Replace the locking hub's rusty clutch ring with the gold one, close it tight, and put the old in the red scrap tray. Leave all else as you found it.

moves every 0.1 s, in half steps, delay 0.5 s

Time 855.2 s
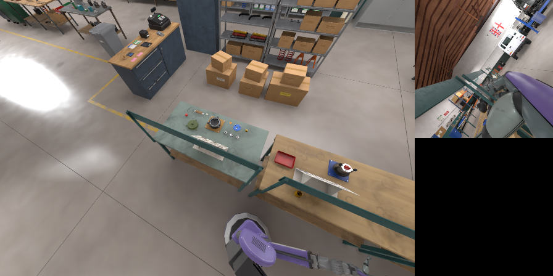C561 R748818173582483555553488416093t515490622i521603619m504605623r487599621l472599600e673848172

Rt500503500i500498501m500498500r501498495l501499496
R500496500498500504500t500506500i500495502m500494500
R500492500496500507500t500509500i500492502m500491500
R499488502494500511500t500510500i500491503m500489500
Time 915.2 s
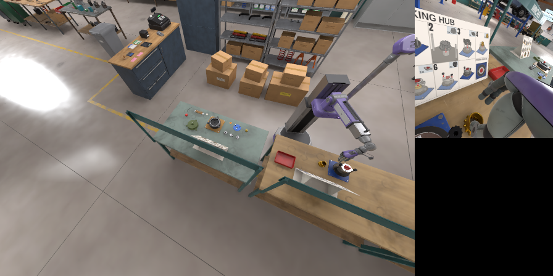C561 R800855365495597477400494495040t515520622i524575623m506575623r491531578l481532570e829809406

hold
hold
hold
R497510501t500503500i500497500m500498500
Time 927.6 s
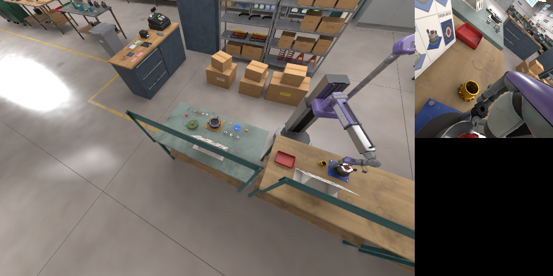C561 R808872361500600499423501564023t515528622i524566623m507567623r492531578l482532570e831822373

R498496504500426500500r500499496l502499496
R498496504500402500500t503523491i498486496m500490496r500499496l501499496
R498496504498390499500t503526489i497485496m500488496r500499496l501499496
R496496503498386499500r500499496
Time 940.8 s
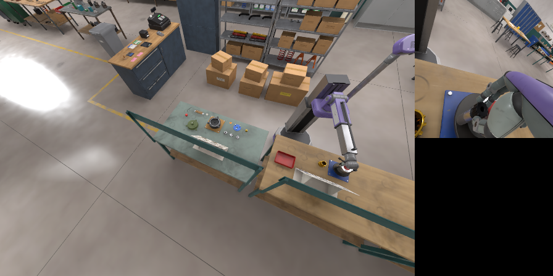C561 R808872361500600500587500550023t515528622i525566623m506566623r492528565l483531556e791821368

R498496504497616501500t501500501i499501501r499502506l500500509
R500496504497616501500r499502508l500499508
R501498503497616501500l500501507
R501498503497616501500i500501500r500500505l499501505
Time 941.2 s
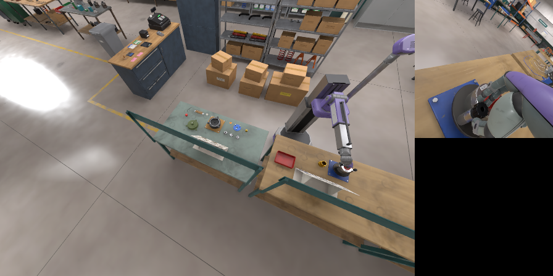C561 R807872361500600501599500489029t514525621i525568622m506570623r492528565l483531556e786821382

R499498502499616502500r500501503l500502504
R501496503498614504500r500501503l500501502
R502496501498614504500l500501502
R502496501498614504500
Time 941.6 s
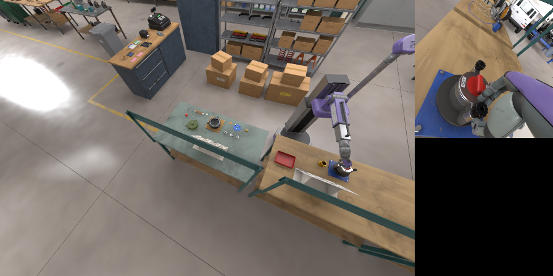C561 R807872361500600501558501419030t515524622i524570623m506570623r492530573l483531564e792821403

R500498500498616504500l500500502
R498498499500616504500
R498498499500616504500
R500496500501616503500
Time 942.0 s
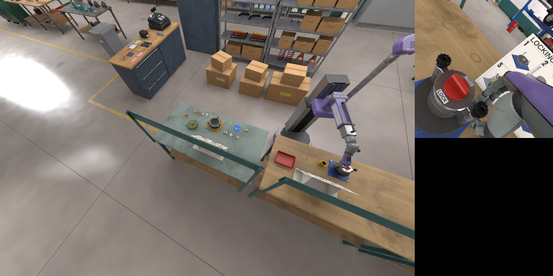C561 R807872361501600502479502402031t515525622i524571623m506570623r492531577l482532568e809821413

R499498502502616501500
R499498502502616501500
R500498500504610502500t500503500i500497500m500497500
R500496500504600502500t500505500i500496500m500495500
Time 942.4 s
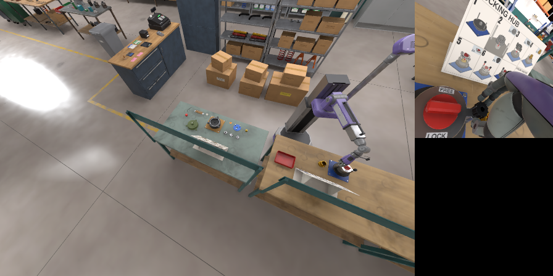C561 R807872361501600500414501449031t515525622i524571623m506570623r492531578l482532570e826821406

R497496501504574500500i500496500m500495500
R496496503503538499500t500504500i500496500m500495500
Rt500499500i500496500m500499500
Ri500495500
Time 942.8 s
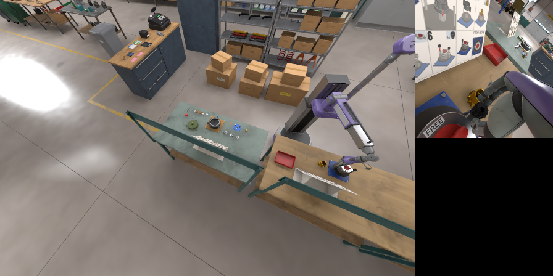C561 R808872361501600498404501529031t515525622i524571623m506570623r492531578l482532570e833821385

R499498502t501507498i499498499m500496498
R499498502500484500500t502518494i498494498m499491496r500499496l501500498
R499498502500454500500t503522493i498492498m499489496l502499496
R499498502500424500500i499491497r500499496
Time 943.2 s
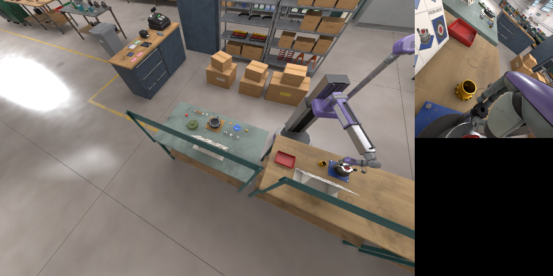C561 R807872361500600500426500567024t514527622i524566623m506566623r492531578l482532570e830821371

R498498504500402500500t502520493i499490498r500499496l502499496
R498498504498390499500t501522492i498489497m500488496r500499496l501499496
R498496504498386499500t501525490i498488497m500488495r500499496l501499496
R499498502497386501500t501526489i498487496m500487495r500499496l501499496
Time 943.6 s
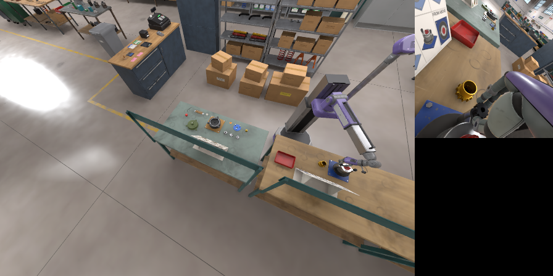C561 R807872361500600500423500564022t515528622i524565623m506565623r492531578l482532570e830821371

R499498502497386501500r500499496l501500497
R498498504498386499500r500499496
R498498504498386499500r500499496l500500498
R496498503497386496500
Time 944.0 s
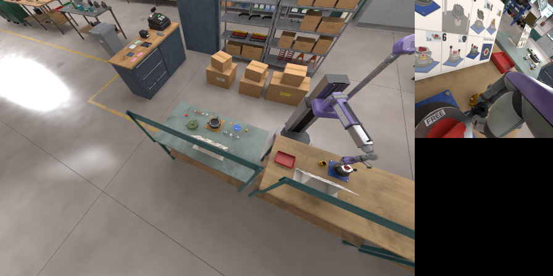C561 R808872361501600501400501503019t516530622i524564623m505564623r492530573l483531564e833821388

R496498503497386496500r500500496l500501499
R497496501497384496500
R497498501497386496500
R497498501499384497500
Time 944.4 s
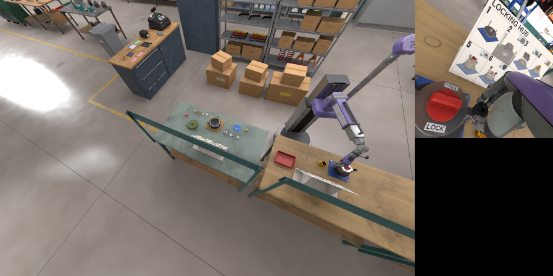C561 R808872361499600502438501422019t515530622i524564623m505564623r492528569l484530559e824821408

R497496501499386497500t500525489r500501497l500500499
R497496501500384496500
R497496501502384496500
R500496500502392496500t500513496i499493499m500493498r499500500l500500501
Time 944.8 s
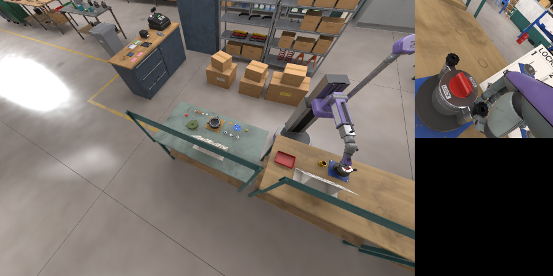C561 R808872361499600501505501400019t515530622i524564623m505564623r492528566l483531557e807821413

R500496500502408496500t501500500i499500500m500499500r500499501
R500496500501438498500t501499500i500501500m500501500
hold
R499498502503514499500t499500500i500501500m500501500
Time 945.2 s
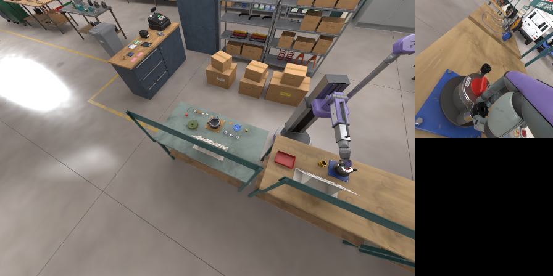C561 R807872361499600499583501445019t515530621i524564623m505564623r492529564l483531556e790821400

R499498502503550499500t499500500m500501500
R499498502501578498500t499496500i500504500m500505500
R498498504500600500500t500496499i500504499
R500498504500612500500t500496499i500503500
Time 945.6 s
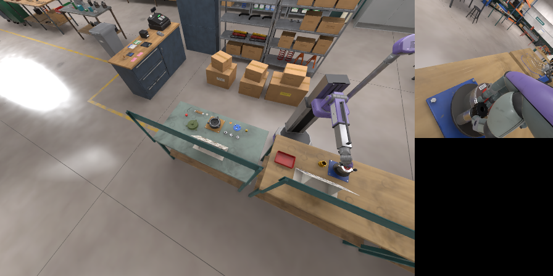C561 R807872361500600499600500496022t516528622i524566623m505565624r492528565l483531557e786821383

R500496504497616501500t500499500i500501500r499501505l500500504
R501496503497616501500i500499500r499501506
R501498503497614501500i500499500m501500499r500500506l500501509
R501498503499616502500t500501500r500502507l500500504
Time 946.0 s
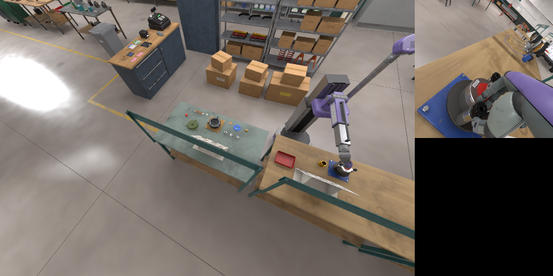C561 R807872360500600501591500459028t515526622i524569623m505568623r492528565l483531557e787821390

R501498503499616502500i500501500m501500500l500500506
R502496501498616504500r499502505l500500505
R500496500498616504500l500502506
R498496499498616504500l500501502
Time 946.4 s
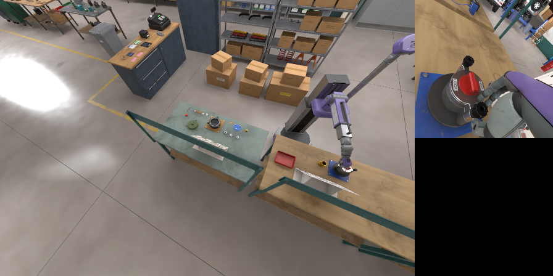C561 R807872361500600501531501405032t515524622i524570623m505570623r492529570l482531561e798821409

R498498499501616503500l500501502
R498498499501616503500
R497498501501616503500
R499498502501610503500t500503500i500498500m500496499
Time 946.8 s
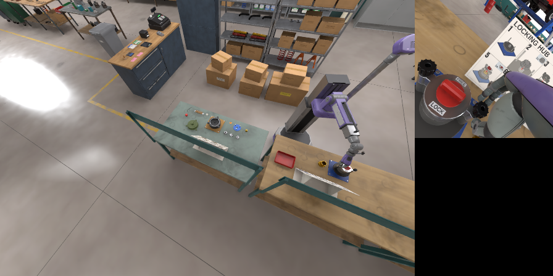C561 R808872361501600501451501413031t515524622i524571623m506570623r491531577l482531568e816821413

R499498502504594502500t500505500i500497500m500494499
R499496502504568500500i500497500m500495500
R499496502503534499500t500501500i500497500m500496500
Rt500499500i500497500m500501500
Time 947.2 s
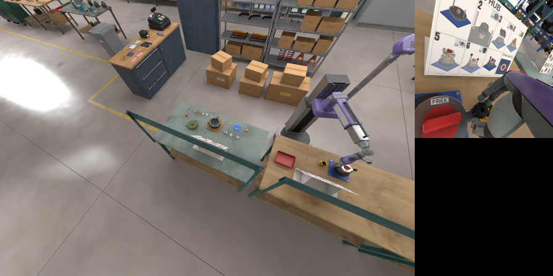C561 R807872361501600499403501477031t515524622i524571623m507570623r491531578l482532570e830821399

R499498502i500497500
Ri500496500
R499496502500492500500t501505499i499499500m500497499
R499494502500476500500t502513496i499495499m499493498r500499496l501500498
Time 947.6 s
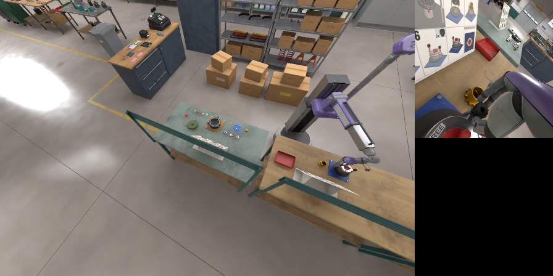C561 R807872361500600500406500535025t514527622i524568623m507566623r491531578l482532570e833821381

R499494502500456500500l502499496
R498494504500440500500t501514496i499493498m500492498r500499496
R498494504498420499500t500516495i499492498m500492497r500499496l502499496
R498494504498400499500t500518494i499491498m500491497r500499496l501499496
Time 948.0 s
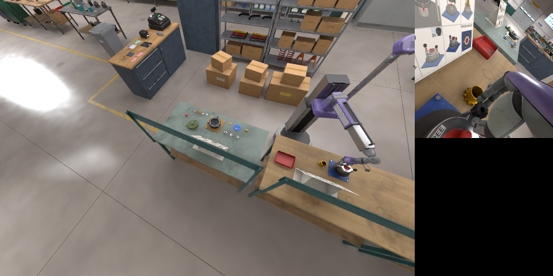C561 R807871361500600500407500536025t514526622i524565623m507567623r491531578l482532570e833821379

R498494504497390501500t500521492i498491497m500489495r500499496l501499496
R498494504497384501500t500523491i498489497m500488495r500499496l501500496
R498494504498384499500t500524490r500499496
R496494503498386499500r500499496l500500498
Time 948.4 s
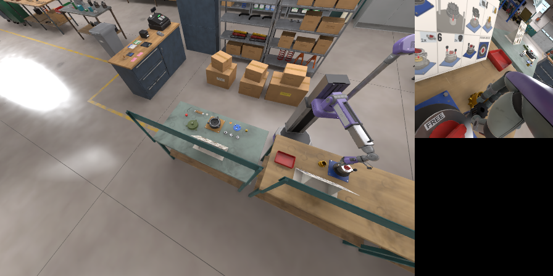C561 R808871361500600501400500502021t516529621i524565623m506565623r491530575l483531566e834820387

R496494503496386498500r500499496l500500498
R496494503496386498500
R496494503497394496500m499487495r500500496l500501499
R496496500499408497500
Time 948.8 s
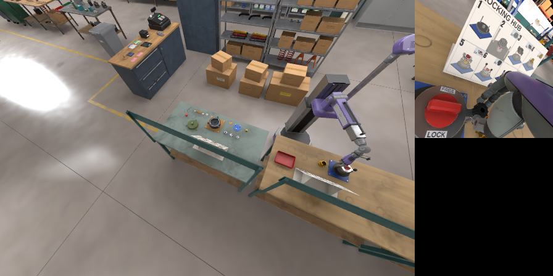C561 R808871361500600501429501429020t516530621i524564622m506565622r491529571l484530560e826820406

R496496500499434497500
R497496501497468496500
Rm500486494r500501497
hold
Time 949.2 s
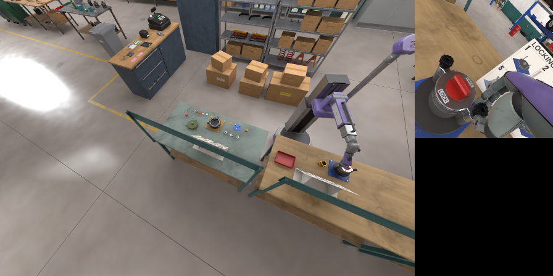C561 R808871361499600501494501400019t515530621i524564622m506565623r492528568l484530558e809820413

R497498501500500500500
R497496501
R499492502
R499484502
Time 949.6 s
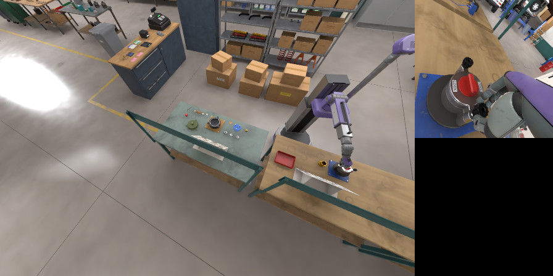C561 R808871361500600500541500409019t515530621i524564622m505566623r492528566l483531557e798820410

R496476503500502500500
R491480509500510500500
R481492517500522500500
R471508528500530500500t501522491m500485493
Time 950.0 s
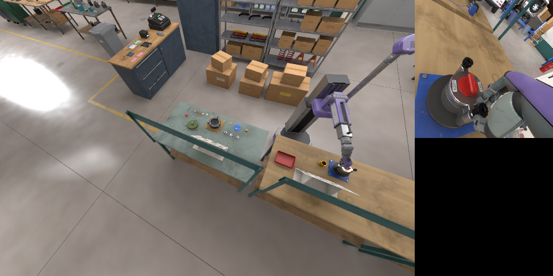C561 R807870361500600500541500409019t515530621i524564622m505566623r492529565l483531557e798820410

R459524537500536500500
R451536544500540500500
R447540546500540500500
R448540545500540500500
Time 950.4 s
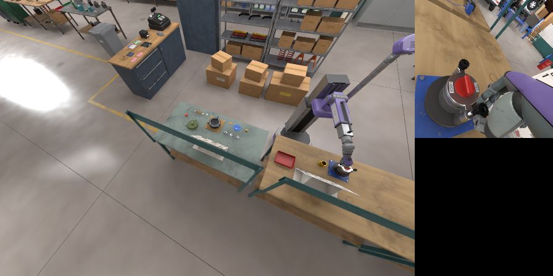C561 R806867362500600500536500407019t514530621i524564622m505566623r492529565l483531557e798817410

R448540545502540501500
R448540545501540503500
R447540546501540503500
R450540546500540500500
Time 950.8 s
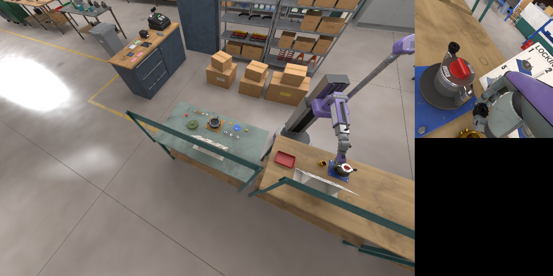C561 R799872368500600500514500401019t514530621i524563622m506565623r492529565l483531557e797821420

R448540545500540500500
R451542544501540503500
R456542540501540503500
R465542531501538503500
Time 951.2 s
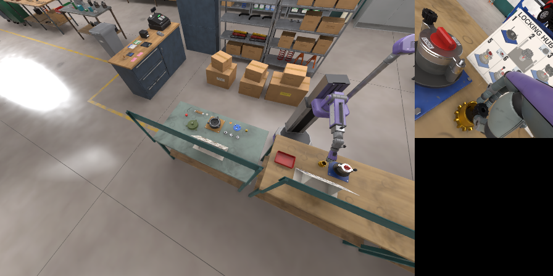C561 R787882378500600500481500402019t514530621i524563622m506565623r492529565l483531557e795828429

R478542520502534501500
R488538509502526501500
R495534504502516501500
R499526502
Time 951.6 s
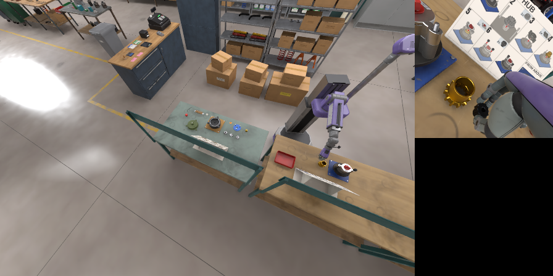C561 R778889386501600500457500410019t514530621i524563622m506565623r492529565l483531557e793835437

R502516501
R500506500t500512496i499495499m500492497r500500499l501500500
R499502502t500501500i500501500m500501500r500500499l500500499
R499502502t500499500r499500500l500500501
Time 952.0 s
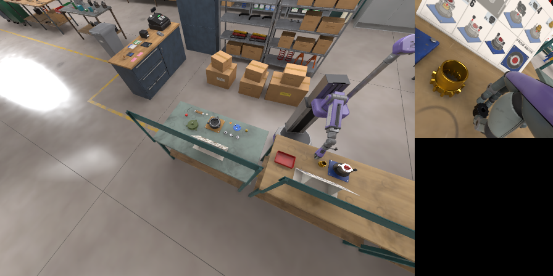C561 R772898390500600500437500422019t514530621i524563622m506565623r492529565l483531557e794842438

Ri500501500m500501500r499500500l500500501
Ri500501500m500501500r500500501
Rt500499500i500501500m500501500r501500500
Rt500495500i500505500m500505500
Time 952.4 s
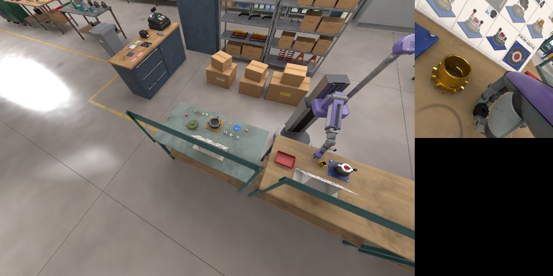C561 R772902390500600500435500424020t514530621i524564622m506566623r492529565l483531556e795845437

Rt501493500i500508500m500506500r500501504l500499505
Rt501495500i500506500m501504500r499501506l500499507
Rl499501507
R499492502r499501503l500501505
R499478502r500501503
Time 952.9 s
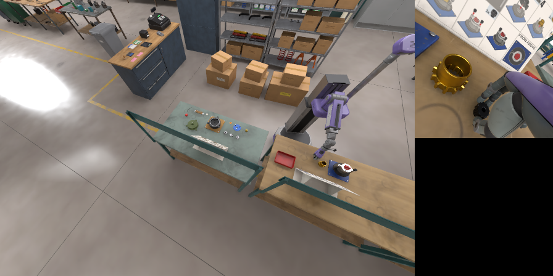C561 R772902391500600500435500424025t514527621i524566623m505568623r492529566l483531557e795845437

R500452500500502500500t500500501r500501503l500501502
R501426498500504500500r500501503l500501502
R514416492498508499500r500501503l500501502
R532420479498512499500r500500503l500501505
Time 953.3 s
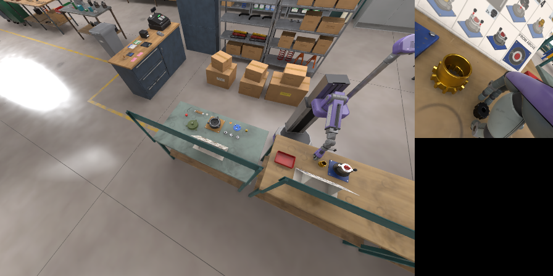C561 R772902391500600500435500424036t515522621i524573623m506573623r492530572l482531563e795845437

R554434463500514500500r500500502
R573450449502514501500
R585460439500514500500
R590464435500514500500
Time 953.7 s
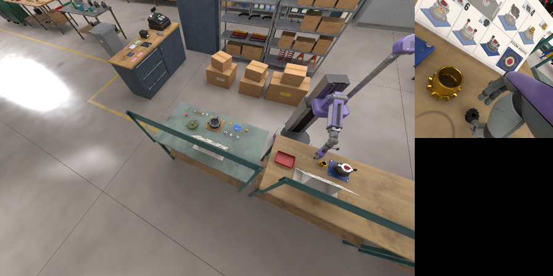C561 R773891390500600500433500425036t515522622i524573623m506573623r491531575l482532566e795838437

R589464437500514500500
R588464439500514500500
R591464438498514499500
R591466438499514497500
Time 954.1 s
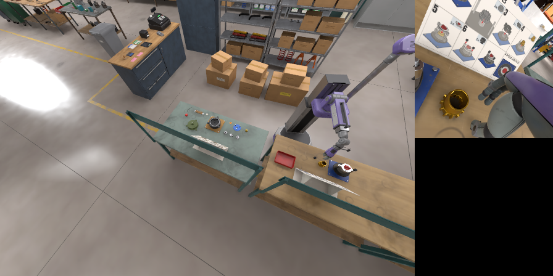C561 R785878382500600500426500433036t515522622i524573623m506573623r492531578l482532570e805827430

R589464437501514498500
R588464439500514500500
R583468443500514500500
R577476446498514499500
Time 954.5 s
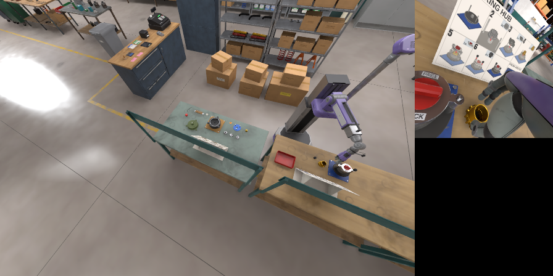C561 R802872370499600500420499440036t515522622i524573623m506573623r492531578l482532570e823821415

R559496459499514497500
R536522476501514498500
R516540491500510500500
R504544497
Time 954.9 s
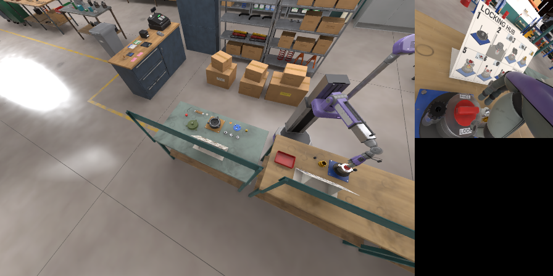C561 R821865357499600500414500449036t515522622i524573623m506573623r492531578l482532570e840815399

R499536502498502499500t500505500i500499501m500496500
R496524503t500508500i500495501m500493500
R497512501t500511500i500492500m500490500
Rt500510500i500491500m500490500
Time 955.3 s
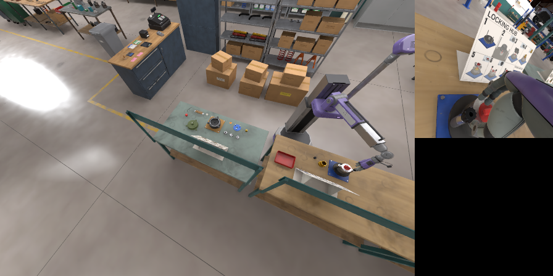C561 R835865347500600500409500459036t515522622i524573623m506573623r492531578l482532570e853814388

R498500504t500500499i500492499m500497500
Ri500494499m500500499
Rt501514496i499495499m499493497r500500498l500500499
Rt502525492i498491498m499488496r500499496l501499497
